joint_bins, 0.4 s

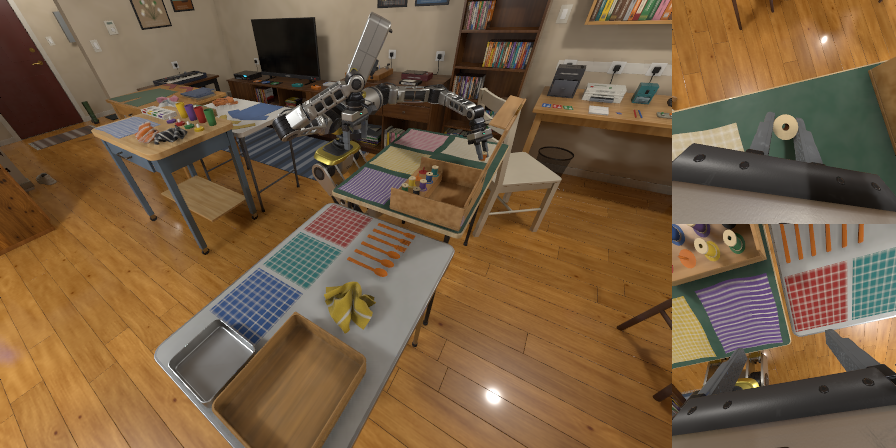R joints 156 77 -117 119 -58 115 -137, 282 -336 282, 0 0 -100, 5 -100 0, 110. L joints 86 42 -90 74 83 -57 10, 633 232 67, 46 -20 -87, -40 -92 0, 27. Torso joints 291. Base. Camera 899 -1179 728, -52 57 -63, 78 63 -7

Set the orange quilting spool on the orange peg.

128 127 128 127 128 128 128 255 157 124 127 156 129 102 162 0 127 128 128 128
